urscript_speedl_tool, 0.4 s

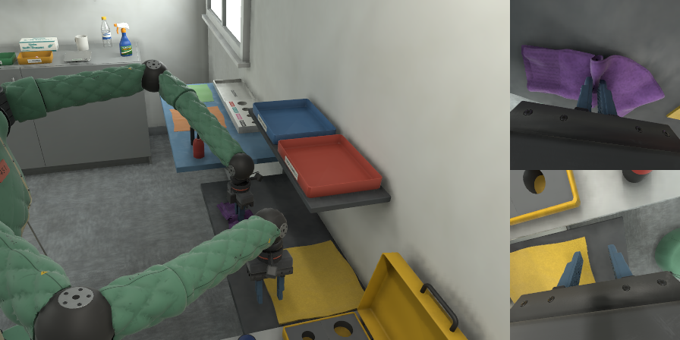R 70 873 770, 5 98 -19, -97 0 -26, 44. L -21 946 1194, -1 100 0, 48 0 -88, 10. Base. Camera 1767, 2 53 85, 100 -4 0

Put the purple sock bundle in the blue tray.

speedl(in_tool([-0.001, 0.000, -0.001, 0.00, 0.00, 0.00]), a=5) # right
rq_move(153) # right
speedl(in_tool([-0.046, -0.012, -0.182, 0.00, 0.00, 0.31]), a=5) # left
rq_move(242) # left
set_base([0.000, 0.000, 0.000])
